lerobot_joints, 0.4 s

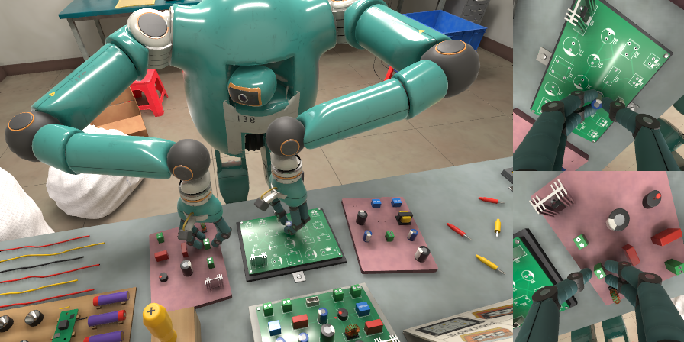R joints 69 60 -61 119 -105 90 3, 396 -183 34, -1 -2 -100, -36 -93 2, 17, tips 0 -18 145, 12 17 147, -12 16 147. L joints 100 34 -89 105 -96 77 -58, 396 2 45, 4 4 -100, -88 -48 -5, 4, tips 0 12 145, 12 -9 146, -12 -9 146. Torso joints 457. Base. Camera 808 -127 594, -73 11 -67, 19 98 -4
{"right_j1.pos": 68.8, "right_j2.pos": 59.9, "right_j3.pos": -60.7, "right_j4.pos": 119.1, "right_j5.pos": -105.4, "right_j6.pos": 90.0, "right_j7.pos": 2.9, "right_grip.pos": 14, "right_thumb_x.pos": 0.0, "right_thumb_y.pos": -17.8, "right_thumb_z.pos": 145.3, "right_index_x.pos": 11.5, "right_index_y.pos": 16.5, "right_index_z.pos": 146.7, "right_middle_x.pos": -11.5, "right_middle_y.pos": 16.5, "right_middle_z.pos": 146.7, "left_j1.pos": 100.3, "left_j2.pos": 34.0, "left_j3.pos": -88.8, "left_j4.pos": 105.5, "left_j5.pos": -96.4, "left_j6.pos": 76.6, "left_j7.pos": -57.7, "left_grip.pos": 3, "left_thumb_x.pos": 0.0, "left_thumb_y.pos": 11.8, "left_thumb_z.pos": 144.5, "left_index_x.pos": 11.5, "left_index_y.pos": -9.2, "left_index_z.pos": 146.0, "left_middle_x.pos": -11.5, "left_middle_y.pos": -9.0, "left_middle_z.pos": 146.2, "t1.pos": 456.7, "forward.pos": 0.0, "left.pos": 0.0, "turn_left.pos": 0.0}

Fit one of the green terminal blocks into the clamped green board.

{"right_j1.pos": 68.8, "right_j2.pos": 59.9, "right_j3.pos": -60.7, "right_j4.pos": 119.0, "right_j5.pos": -105.3, "right_j6.pos": 90.0, "right_j7.pos": 2.8, "right_grip.pos": 5, "right_thumb_x.pos": 0.0, "right_thumb_y.pos": -12.8, "right_thumb_z.pos": 145.3, "right_index_x.pos": 11.5, "right_index_y.pos": 11.5, "right_index_z.pos": 146.7, "right_middle_x.pos": -11.5, "right_middle_y.pos": 11.5, "right_middle_z.pos": 146.7, "left_j1.pos": 99.5, "left_j2.pos": 33.5, "left_j3.pos": -89.3, "left_j4.pos": 104.8, "left_j5.pos": -97.3, "left_j6.pos": 76.1, "left_j7.pos": -57.9, "left_grip.pos": 0, "left_thumb_x.pos": 0.0, "left_thumb_y.pos": -2.9, "left_thumb_z.pos": 137.7, "left_index_x.pos": 11.5, "left_index_y.pos": 1.7, "left_index_z.pos": 141.1, "left_middle_x.pos": -11.5, "left_middle_y.pos": 3.7, "left_middle_z.pos": 140.5, "t1.pos": 456.6, "forward.pos": 0.0, "left.pos": 0.0, "turn_left.pos": 0.0}
